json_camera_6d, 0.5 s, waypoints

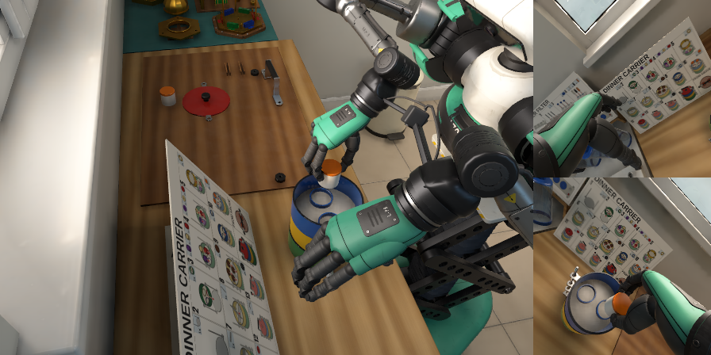R 123 -15 826, -2 68 73, -94 24 -25, 35, tips 16 21 125, 24 71 125, 6 71 125, -10 42 56, -22 42 51. L 101 115 557, -2 67 74, 98 -12 14, 96, tips 15 12 123, 21 -106 124, 4 -106 125, -13 -107 122, -28 -104 102. Base. Camera 802, 2 -67 -74
{"right": {"position": [0.123, -0.015, 0.826], "rotation": [0.347, 0.692, -0.633, -0.938, 0.242, -0.249], "gripper": 0.035, "thumb": [0.016, 0.021, 0.125], "index": [0.024, 0.071, 0.125], "middle": [0.006, 0.071, 0.125], "ring": [-0.010, 0.042, 0.056], "little": [-0.022, 0.042, 0.051]}, "left": {"position": [0.101, 0.115, 0.557], "rotation": [-0.184, -0.732, 0.657, 0.983, -0.121, 0.140], "gripper": 0.096, "thumb": [0.015, 0.012, 0.123], "index": [0.021, -0.106, 0.124], "middle": [0.004, -0.106, 0.125], "ring": [-0.013, -0.107, 0.122], "little": [-0.028, -0.104, 0.102]}, "base": [0.000, 0.000, 0.000]}

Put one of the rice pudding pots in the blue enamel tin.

{"right": {"position": [0.121, -0.011, 0.833], "rotation": [0.347, 0.710, -0.612, -0.936, 0.221, -0.275], "gripper": 0.020, "thumb": [0.016, 0.031, 0.122], "index": [0.023, 0.065, 0.124], "middle": [0.006, 0.066, 0.123], "ring": [-0.010, 0.042, 0.056], "little": [-0.021, 0.041, 0.051]}, "left": {"position": [0.101, 0.114, 0.557], "rotation": [-0.184, -0.731, 0.657, 0.983, -0.121, 0.140], "gripper": 0.096, "thumb": [0.015, 0.012, 0.123], "index": [0.021, -0.106, 0.124], "middle": [0.004, -0.106, 0.125], "ring": [-0.013, -0.107, 0.122], "little": [-0.028, -0.104, 0.102]}, "base": [0.000, 0.000, 0.000]}
